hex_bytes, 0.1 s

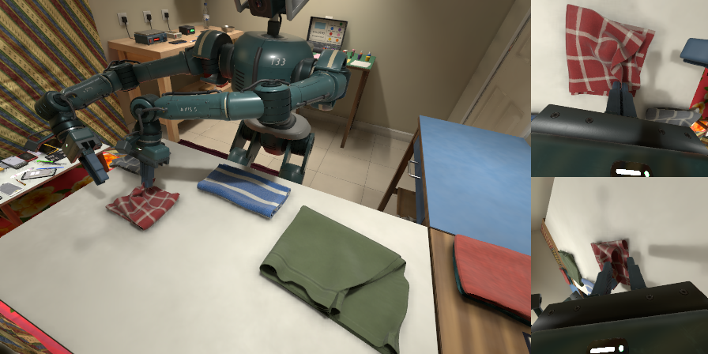R -403 445 513, 53 73 -44, -65 68 34, 27. L -298 471 538, -15 97 -19, -87 -4 49, 2. Base. Camera 1275, 4 62 78, 100 -7 0

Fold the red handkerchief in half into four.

82581A7E88227F47CFC227F58368268718037F0F81800800800
